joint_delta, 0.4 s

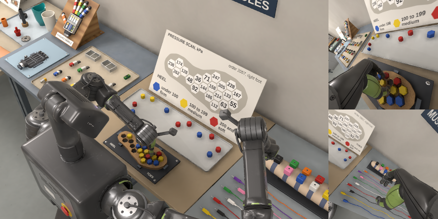R joints 108 72 -79 111 -91 93 -139, 422 -333 360, -18 3 -98, 98 -2 -18, 38, tips 15 21 124, 24 73 125, 6 73 125, -10 40 66, -21 39 59. L joints 74 27 -104 112 48 -105 144, 404 126 47, -3 -4 -100, -58 -81 5, 16, tips 15 -23 125, 15 -65 124, 6 -43 74, -10 -40 66, -21 -39 60. Torso joints 469. Base. Camera -285 -708 1373, 48 51 -71, 70 -71 -4

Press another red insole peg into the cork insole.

R500498500498500501500499t500500500i500501500m500500500r500500500l500500500 L495502499495503510494507t500501500i499486503m500500500r500500499l500500500 B500500500
